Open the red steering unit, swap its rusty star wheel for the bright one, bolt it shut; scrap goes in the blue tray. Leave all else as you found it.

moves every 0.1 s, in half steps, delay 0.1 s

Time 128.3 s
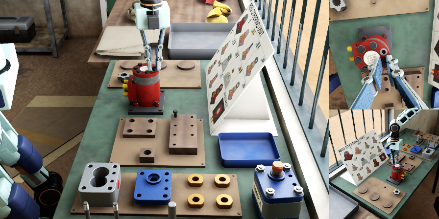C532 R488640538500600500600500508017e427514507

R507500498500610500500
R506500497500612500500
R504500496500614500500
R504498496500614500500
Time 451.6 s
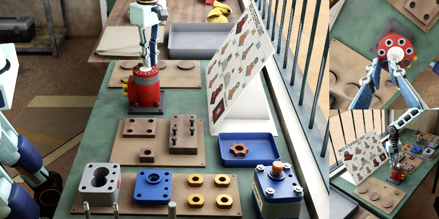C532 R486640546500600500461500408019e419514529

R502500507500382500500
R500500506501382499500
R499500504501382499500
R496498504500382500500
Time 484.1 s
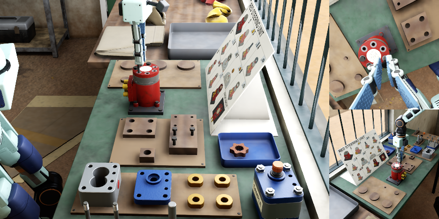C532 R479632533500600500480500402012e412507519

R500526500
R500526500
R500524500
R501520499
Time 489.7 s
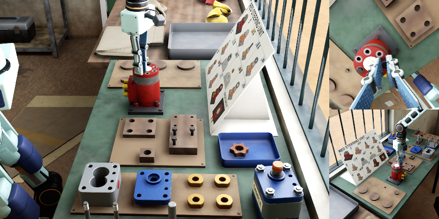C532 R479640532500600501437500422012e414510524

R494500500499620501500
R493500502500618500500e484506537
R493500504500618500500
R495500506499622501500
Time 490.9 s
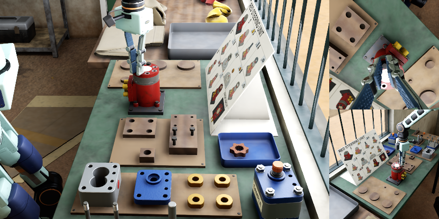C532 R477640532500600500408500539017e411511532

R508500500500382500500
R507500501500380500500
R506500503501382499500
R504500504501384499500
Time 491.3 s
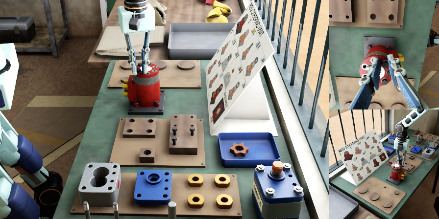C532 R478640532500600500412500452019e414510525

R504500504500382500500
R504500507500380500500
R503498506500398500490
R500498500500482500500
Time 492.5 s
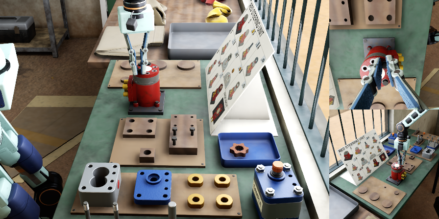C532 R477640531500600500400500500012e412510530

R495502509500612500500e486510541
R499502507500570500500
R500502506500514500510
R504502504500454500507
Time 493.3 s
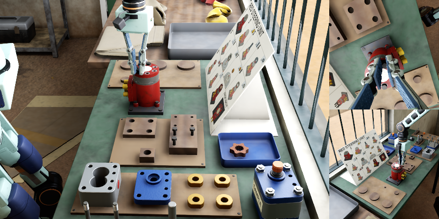C532 R478640532500600500401500485019e412510529

R507500504501380499500
R506500503500380500500
R504500504500380500500
R503500506500382500500
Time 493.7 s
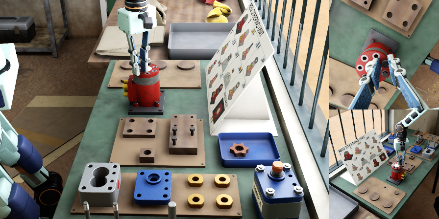C532 R479640533500600500451500413019e415510523

R503498506501400499489
R501500501500482500500
R498500496500570500500
R496500496501612501500
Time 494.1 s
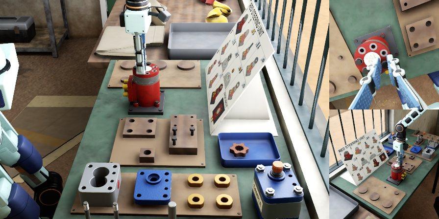C532 R479640533500600500467500406014e415509521

R494500497501620501500
R493500499499620501500
R493500502499622501500
R492500503499622501500
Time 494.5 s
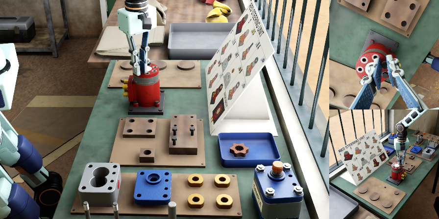C532 R478640531500600500406500467013e413510527

R493500504500620500500
R493500507501622501500
R495502509501612501500e487512540
R497500509500572500500e491510530
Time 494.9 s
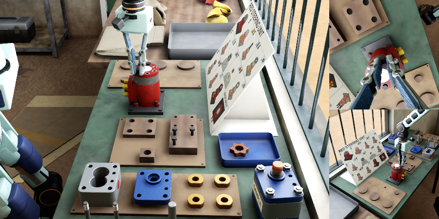C532 R476640531500600500409500542013e410511534

R502500507500518500510
R504500504501456501506
R507500501500408500500
R508500500501386499500
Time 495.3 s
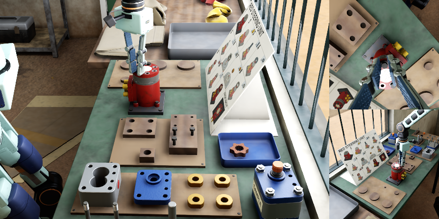C532 R477640532500600500408500539020e411511533

R508500500501380499500
R508500500501380499500
R506500503500382500500
R504500504500382500500
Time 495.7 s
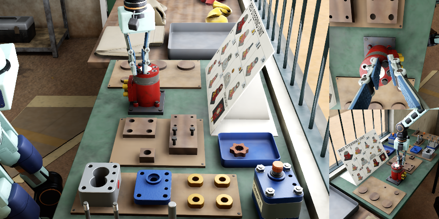C532 R478640532500600500412500452020e414510526

R506500505501382499500
R504500504501384499500
R502498504500398500489
R501500501500480500500
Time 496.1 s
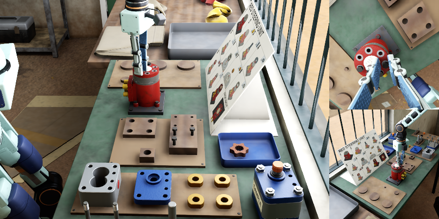C532 R479640533500600500481500402020e416509520

R500500497500570500500
R496500496501610501500
R494500497501618501500
R493500499499622501500
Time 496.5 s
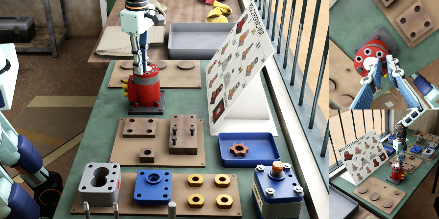C532 R479640532500600501438500422014e414510523

R493500502499622501500
R492502503499622501500
R494502503500618500500
R494502503500620500500
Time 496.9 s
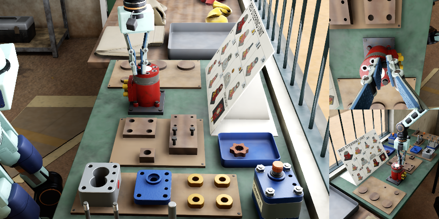C532 R477640531500600500401500512012e412510530

R495502506500610503500e487510540
R497502506500570503495
R499502504500526500500
hold
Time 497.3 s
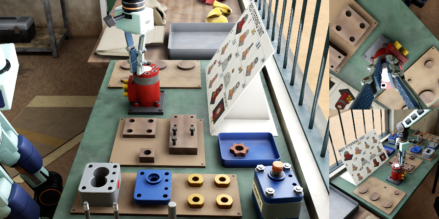C532 R476640532500600500420500560012e410512535

hold
hold
hold
R504502501500450500510
R506500500500400500507
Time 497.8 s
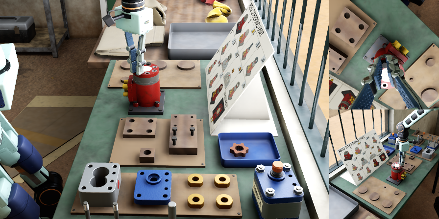C532 R477640532500600500408500539018e410512534

R507500498501380499500
R507500498501380499500
R507500501501382499500
R507500504500380500500
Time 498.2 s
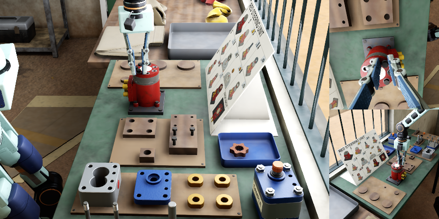C532 R478640532500600500412500453019e413510527

R506500503500382500500
R504500504501382499500
R503500506501380499500
R503498506500396500489
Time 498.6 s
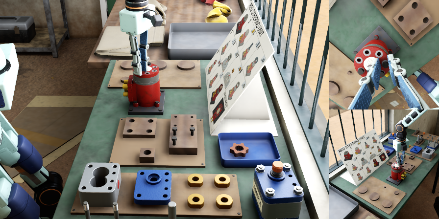C532 R479640533500600500471500404019e415509521

R501500501500480500500
R498502496500570500500
R496500496500610500500
R494500497500620500500
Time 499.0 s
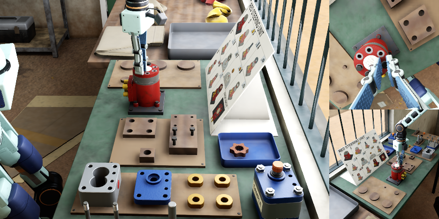C532 R479640532500600500437500422012e415510522

R493500499501620501495
R493502502500620503500
R493502504500622503500
R493502504499622501500
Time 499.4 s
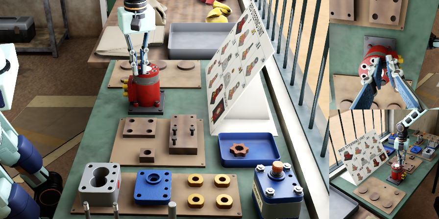C532 R477640531500600500400500501012e412510528

R493502507499618501500
R495502509500610500500e487510540
R497502509500570500500
R502502507500518500510
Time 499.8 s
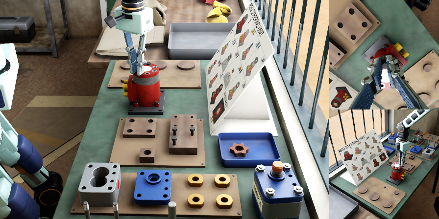C532 R476640531500600500419500559012e410512535

R504502504500456500507
R506500500500408500500
R507500498501386499500
R510500498501382499500
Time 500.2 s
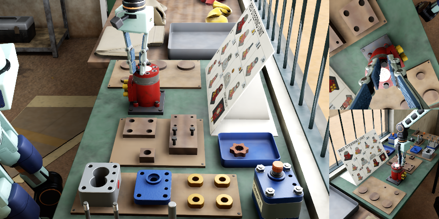C532 R477640532500600500400500508019e411511531

R507500501500378500500
R506500503500382500500
R506500503501384499500
R504500504501380499500
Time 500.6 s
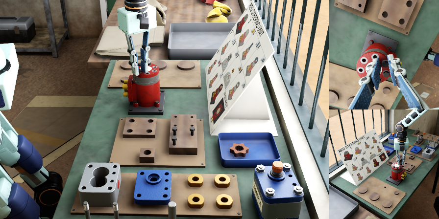C532 R479640532500600500432500427019e414510524

R504500507500380500500
R503498506500398500489
R500500500500482500500
R498500496500570500500
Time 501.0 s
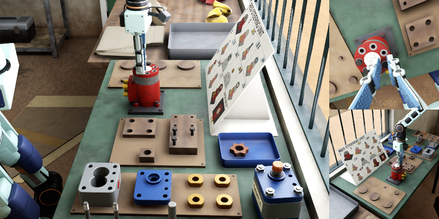C532 R479640533500600500484500401013e416509520

R497500497500610500500
R496500496500618500500
R496500499501620501495
R494500500500620503500
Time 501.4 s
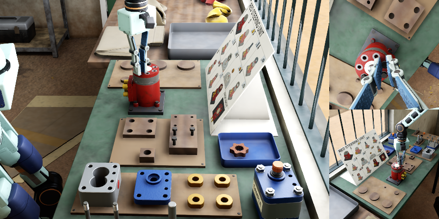C532 R478640531500600500415500448012e414510525

R494500503499618501500
R493500504499620501500
R493500507500620500500
R495500509500610500500e487510540
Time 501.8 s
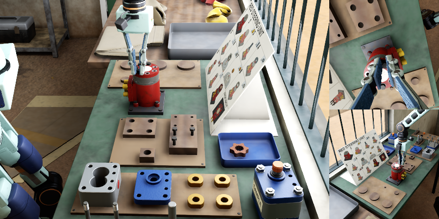C532 R476640531500600500410500543012e411511531

R499500507500570500500
R500500506500516500510
R504500504500454500507
R509500503501406499500
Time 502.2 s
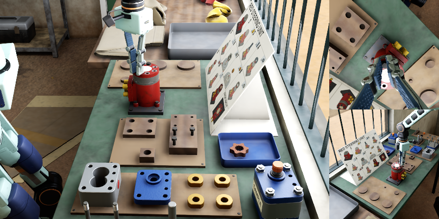C532 R476640532500600499412500547018e410511534

R508500500501386499500
R507500498500384500500
R506500500500382500500
R507500501501380499500
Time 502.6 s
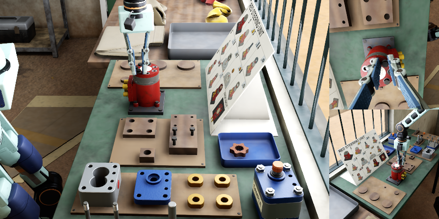C532 R478640532500600500412500453019e413510527

R506500503501382499500
R506500505500380500500
R504498507500380500500
R502500504500396500489
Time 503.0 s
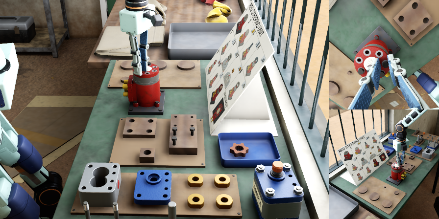C532 R479640533500600500471500404019e415509521

R500500500500480500500
R498500496500570500500
R497500497500610500500
R496500496500618500500
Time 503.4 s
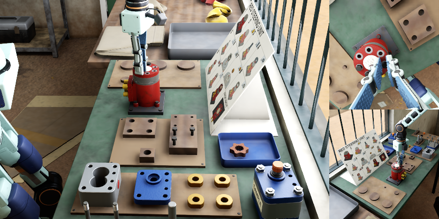C532 R479640532500600500446500416012e415509523

R496500499500618500495
R494500500500620503500
R493500502500620503500
R493500504499620501500
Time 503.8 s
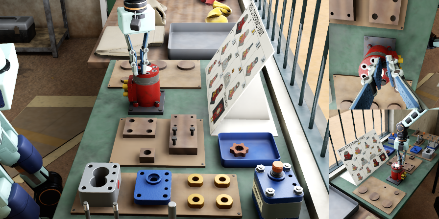C532 R478640531500600500401500490012e413510528

R495500506499618501500
R496500507500610500500
R497500506500570500500e489508529
R500500506500524500500
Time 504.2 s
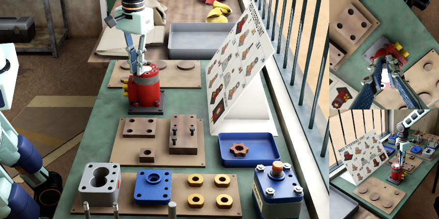C532 R476640531500600500420500560012e410511535

hold
hold
R506500503501448499510
R507500501501398499507
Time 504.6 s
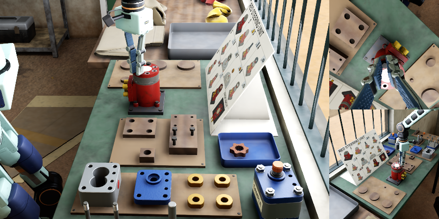C532 R477640532500600500413500549016e410511534

R507500498500382500500
R507500498500382500500
R507500501501380499500
R506500503501382499500
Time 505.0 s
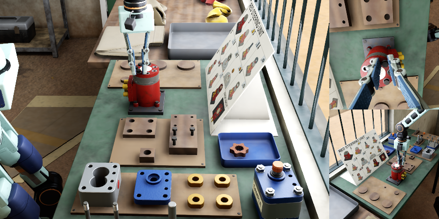C532 R478640532500600500407500463019e413510527

R507500504500382500500
R506500505500384500500
R503500506500382500500
R502498504501396499489
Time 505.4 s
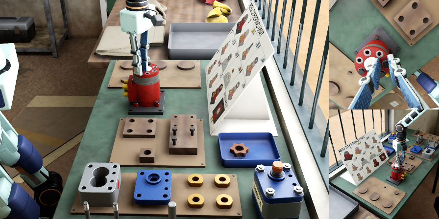C532 R479640533500600500481500402019e415510521

R500500500500482500500
R498500496501570501500
R496500496501610501500
R494500497500620500500
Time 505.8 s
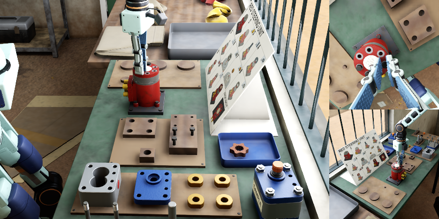C532 R479640532500600501447501415012e415509522

R493500499499622501495
R493502502499622501500
R494502503500620503500
R493502504501618501500
